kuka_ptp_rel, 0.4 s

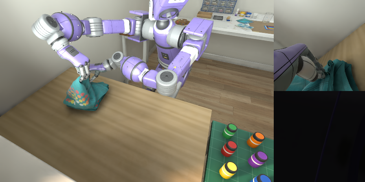R joints 136 17 -75 40 118 -101 -72, 614 -87 1008, 0 -2 -100, -25 97 -2, 0, tips 14 33 124, 21 48 125, 5 49 127, -13 48 122. L joints 110 6 -88 104 14 -59 55, 520 -223 858, 49 -23 -84, -48 74 -48, 0, tips 16 -38 125, 22 -50 126, 6 -49 126, -13 -47 122. Torso joints 282. Base. Camera 897 420 1404, -58 -45 -67, -61 79 -1

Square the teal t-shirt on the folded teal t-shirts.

R: GRIP(0.0)
L: PTP_REL {A1 -1.58, A2 -0.52, A3 0.28, A4 -1.65, A5 -2.09, A6 1.42, A7 1.16}
